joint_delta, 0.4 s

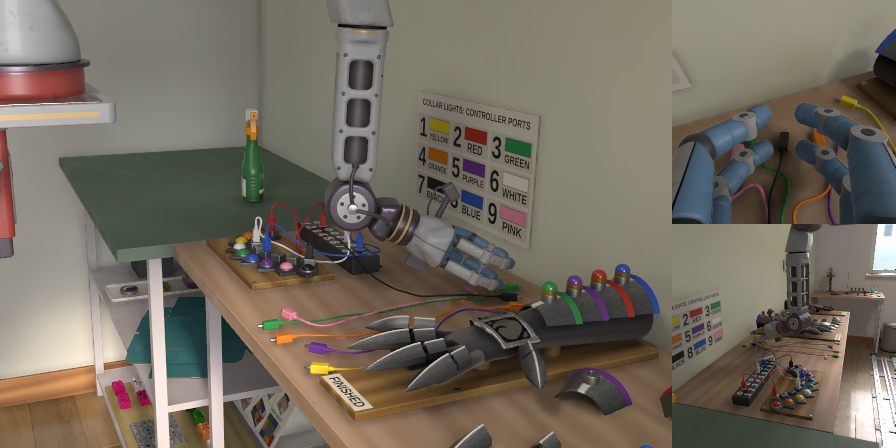R joints 8 84 99 13 -68 91, 799 -142 53, 85 -32 -42, -36 -93 0, 19, tips 18 -18 147, 18 17 147, -18 18 146, -18 -18 147. Torso joints 599. Base. Camera 81 -1144 451, 39 88 -26, 92 -40 1

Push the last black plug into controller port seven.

R494503496516500501499t500501500i500499500m500500500r500502500 B500500500
